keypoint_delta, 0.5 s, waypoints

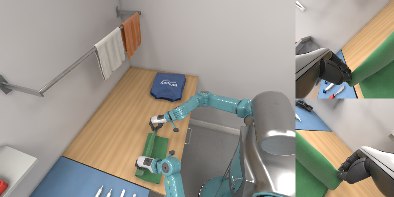R -10 824 574, -24 97 5, -95 -24 19, 0, tips 15 36 125, 22 50 125, 4 50 127. L -78 823 333, -23 97 9, 91 24 -34, 0, tips 15 -36 125, 22 -50 126, 4 -50 126. Base. Camera 1730, -4 69 72, 100 6 0

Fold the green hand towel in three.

R498501501501501500501501500t506540479i496477487m501484491 L498501501501500499501501499t505460479i495527485m501515491 B503500500
